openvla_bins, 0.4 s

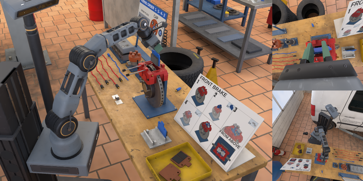R 114 -228 1437, 54 52 67, 41 53 -74, 26. Base. Camera 1034, -1 -81 -58

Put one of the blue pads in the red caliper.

129 136 133 130 128 128 0 128 128 128
